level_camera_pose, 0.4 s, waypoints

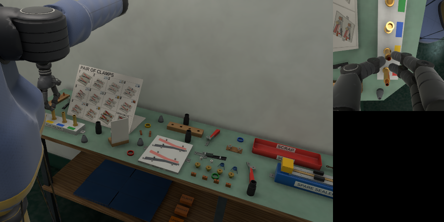R -581 758 1324, 4 100 -9, -37 -7 -92, 8, tips 0 -18 177, 15 15 179, -15 11 177. Base. Camera 863, 3 49 87, 100 -6 0
R355689581504600491463493408008t500500500i500500500m500500500 B500500500

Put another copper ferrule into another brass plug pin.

R355688581504600491463493408011t500499500i500503499m500506501
